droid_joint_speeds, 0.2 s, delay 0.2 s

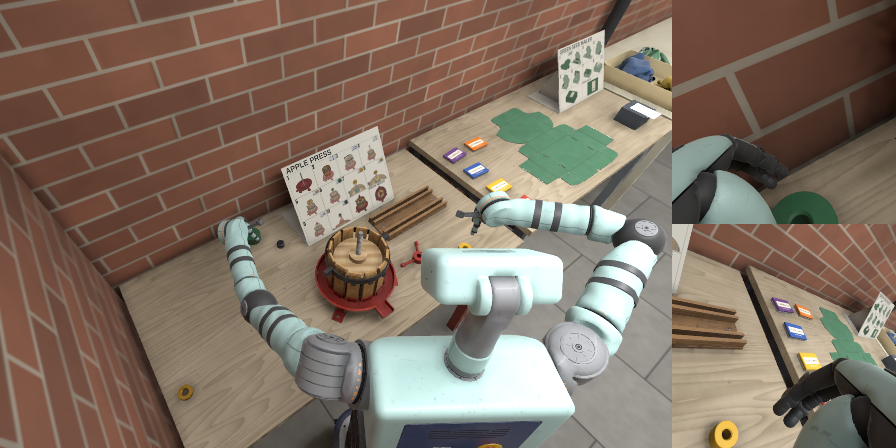R joints 105 70 -92 116 92 -93 125, 531 -215 242, 0 0 -100, 92 -39 0, 40, tips 13 13 104, 17 66 106, 4 65 105. L joints 48 40 7 41 58 -56 33, 670 494 48, 25 -36 -90, -82 -57 0, 73, tips 13 4 105, 18 -82 105, 3 -82 105. Torso joints 220. Base. Camera -179 249 1092, 64 -4 -76, -3 -100 3

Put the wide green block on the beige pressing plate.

[0.00, 0.00, 0.00, 0.00, 0.00, 0.00, 0.00, 0.51, 0.000, 0.000, 0.000, 0.000, 0.000, 0.000, 0.000, 0.000, 0.000, 0.01, -0.01, 0.01, -0.09, 0.02, 0.07, -0.10, 0.21, 0.000, 0.000, 0.000, 0.000, 0.006, -0.004, 0.000, 0.012, 0.000, 0.000, 0.000, 0.000, 0.00]
